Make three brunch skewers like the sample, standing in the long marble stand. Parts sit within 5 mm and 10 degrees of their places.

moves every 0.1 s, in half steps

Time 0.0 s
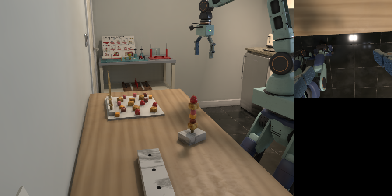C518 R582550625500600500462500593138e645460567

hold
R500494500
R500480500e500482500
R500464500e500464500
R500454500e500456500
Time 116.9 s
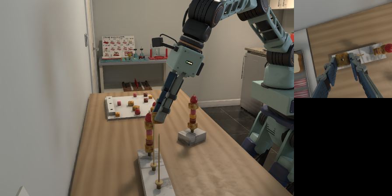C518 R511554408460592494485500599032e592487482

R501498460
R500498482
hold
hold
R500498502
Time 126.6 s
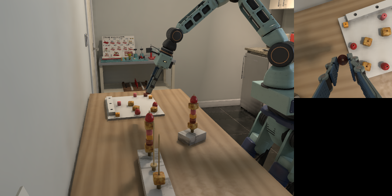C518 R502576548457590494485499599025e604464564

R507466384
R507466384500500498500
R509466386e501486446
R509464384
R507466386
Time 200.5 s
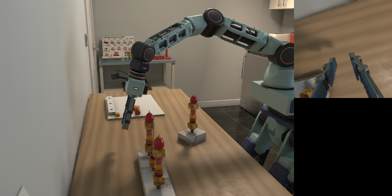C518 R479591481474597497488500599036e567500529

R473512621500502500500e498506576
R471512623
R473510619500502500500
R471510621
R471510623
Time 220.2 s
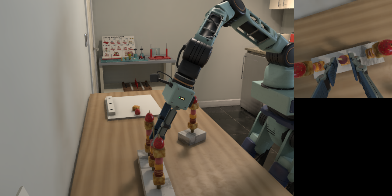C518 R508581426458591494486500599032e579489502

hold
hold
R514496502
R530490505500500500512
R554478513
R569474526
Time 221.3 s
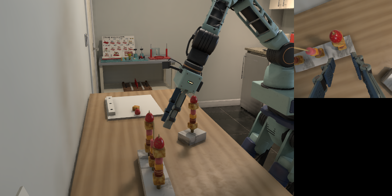C518 R518576452460591497494500600044e587472521

R463512625502514494500
R463514625502512494500
R465516623500512496500e500498562
R467520621500514496500e498504562
R467522621500514496500e496508556
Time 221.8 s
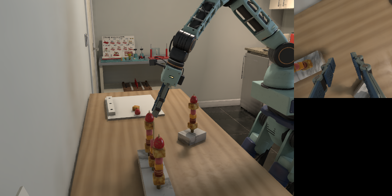C518 R508580486464593502506501600044e588470538

R465524621502514494500e495512554
R465524619500512496500e493516554
R467526617500512496500e493520554
R465524621500514496500e493524554
R465524621500514496500e493528554
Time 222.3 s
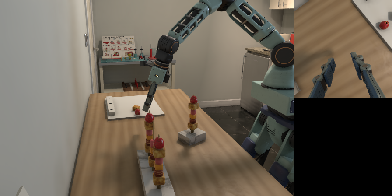C518 R499587519469595506518500598044e586475553

R465524621500512496500e493530552
R465526623500512496500e491534552
R465526621500514498500e489540550
R465524621500514498500e491544550
R467524617500512498500
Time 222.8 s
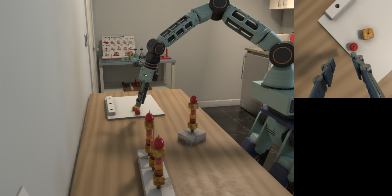C518 R490594552473596508530500595044e583486568

R469522607500512498500
R474520591500510498500
R482512565500506498500
R489508540500504500500
R494502516
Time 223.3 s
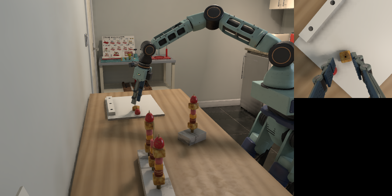C518 R484599573476597509537501593044e581496575

hold
hold
hold
R500508500500502500500
R500520502
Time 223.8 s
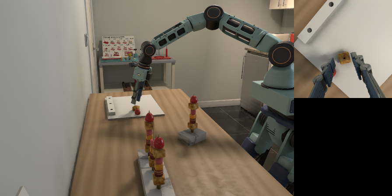C518 R484599574476597510538500593044e581496574

R500534502500502500500
R500542502e490524504
R500536500500502500500e492522504
R500526500e494514502
hold
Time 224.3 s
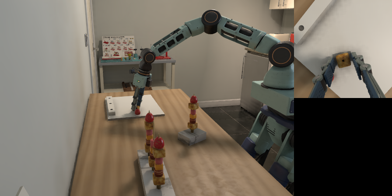C518 R484608574476597510539500592044e579501575

R502504500
hold
R500500500500500500485
hold
hold
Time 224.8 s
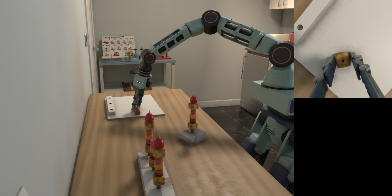C518 R484609574476597510539500592036e579501575

hold
hold
hold
R500500500500500500496
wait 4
R500488500
R500472500
R502446494
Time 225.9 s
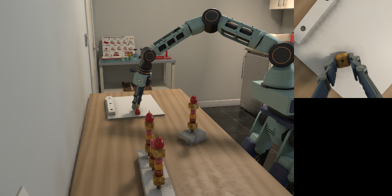C518 R484605574476597510539500592032e579499575

R504428484500498500500
R509426450500494498500
R514434416500490498500e513454472
R515444394502488500500e509456464
R515452392500488500500e507460460
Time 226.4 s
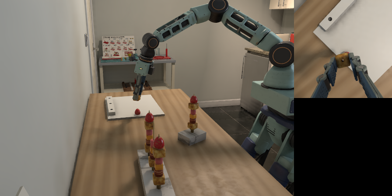C518 R487587555475596509532500595032e583487569

R515456392500488498500e503466458
R517456388500488498500e503470458
R517454389500488500500e503472458
R517452387498488500500
R517454391498488498500
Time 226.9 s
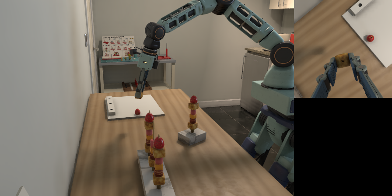C518 R491574525474597505521500598032e585478557

R517454387500488498500
R515454388500488500500e499488452
R515454390500488500500e497492456
R517456391500488500500e495494452
R517456389500488500500e495496448
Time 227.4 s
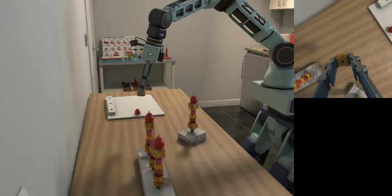C518 R496561494474597503510500599032e584474543

R517460387500488500500e493502446
R515462388498488500500e490508442
R515470386498488500500e490512438
R517476382500488500500e488518432
R517484383500488502500e488522428
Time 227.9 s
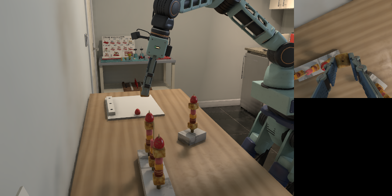C518 R500553462475597500499500600032e581477526

R517490382500488502500e490528424
R517498382500488500500e490538416
R517504382498488500500e494542416
R515510394498488502500
R514510414500490502500
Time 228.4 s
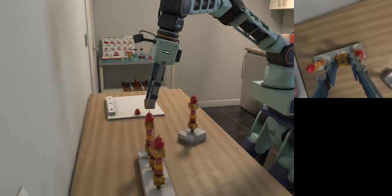C518 R505553432475597497488500599032e579487504

R510510438
R503508464498496502500
R502502484
hold
hold
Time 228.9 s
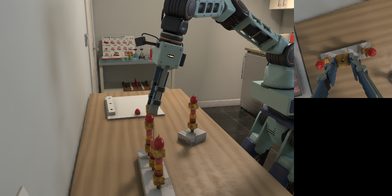C518 R506554425474596496485500599032e580492496

hold
R504510502
R508520504
R508528504
R504530502
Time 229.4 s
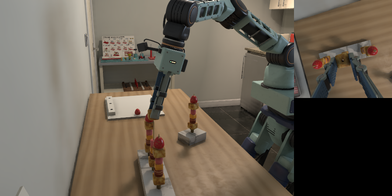C518 R508559425474596496485500599032e579491498

R502536502
R500546500
R500558500
R500566500e484522504
R500552500e486520504
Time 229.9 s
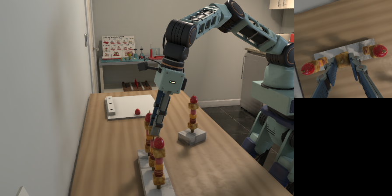C518 R508574425474597496485500599032e577494499

R500532500500500500512
hold
R502504500
hold
hold
hold
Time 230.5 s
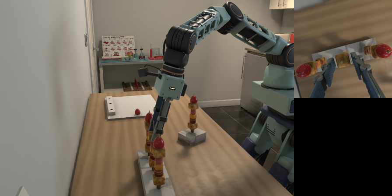C518 R508576425474596496485500599044e576496499

R512494502
R528488505
R556480512
R571476524
R548488563e516442566
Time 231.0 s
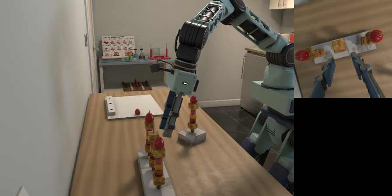C518 R518573428473596496485500599044e580485505

R511508602
R481520623
R469524621
R467524619e496492578
R465526621
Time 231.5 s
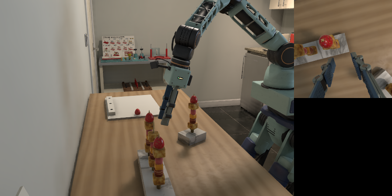C518 R515577459474596496485500599044e582477528

R465524621
R467524619
R467524617e502508570
R465526619
R465526623
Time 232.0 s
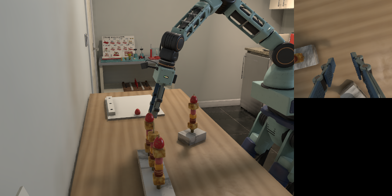C518 R505584492474596496485500599044e583477547

R467524619
R467526621e502524568
R465526623
R465524619
R465524619500500500500
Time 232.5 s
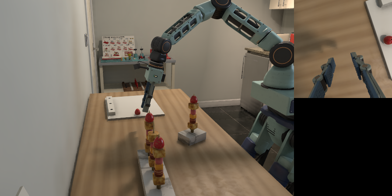C518 R496591525474597496485500599044e584483565

R465524621e502540558
R465524619e502544556
R469522609e501542548
R474520591e499538536
R482514565
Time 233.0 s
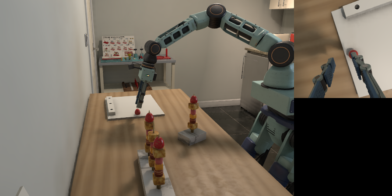C518 R488597555475597496485501599044e584495579

R489508538
R494502516
R498500504
hold
hold
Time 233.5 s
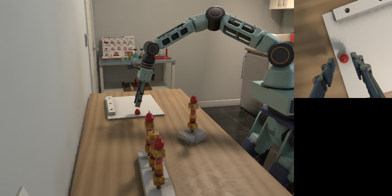C518 R486598560474597496485500599044e584497580

R500510500
R502522500
R502538500
R500544500
R500538498
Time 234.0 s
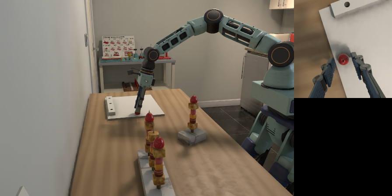C518 R487606560475597496485500599044e582500580

R500526500
R500514500
hold
hold
R500498500500500500484
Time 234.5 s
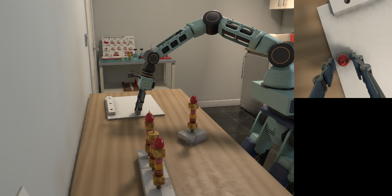C518 R487609560474597496485500599044e582501580

hold
hold
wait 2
R500500500500500500497
hold
hold
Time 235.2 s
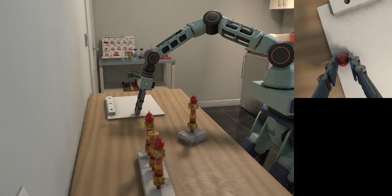C518 R487609560474597496485500599029e582501580

R500488500
R500472498
R502446494e514476502
R504428484e516466498
R509426452e511454480
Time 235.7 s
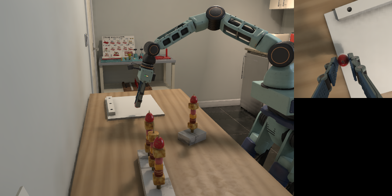C518 R487596558474596496485500599029e584496580

R512432418e505450462
R515442396e501452452
R517448393e499458450
R517450391e497464448
R517452391e497468448
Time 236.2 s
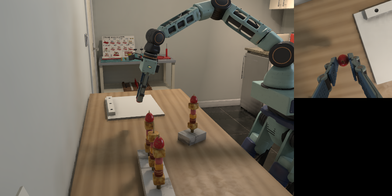C518 R491581529474596496485500599029e585484568

R515450390e497472446
R517450391e496476444
R517448391e496478442
R517450391e494482442
R515450390e492486440
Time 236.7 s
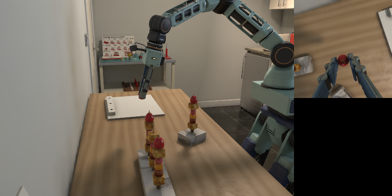C518 R496567499474597496485500599029e584477552

R515452394e492492440
R515452390e492496436
R517456387e490500432
R517464387e488506428
R517470384e488514424
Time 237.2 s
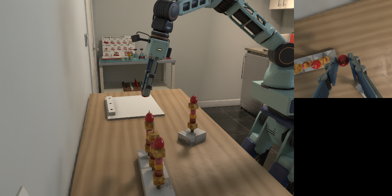C518 R500555469475597496485500599029e582476534

R515478386e488520420
R517484380e488526412
R519494379e490532408
R517500382e493540406
R515506398e498540414
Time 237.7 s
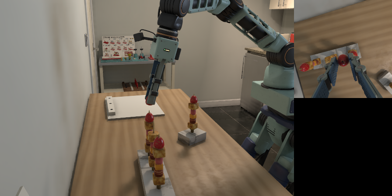C518 R505553437475597496485500599029e579484510

R512510414e502538424
R508508440e503528446
R505506462
R502502484
hold
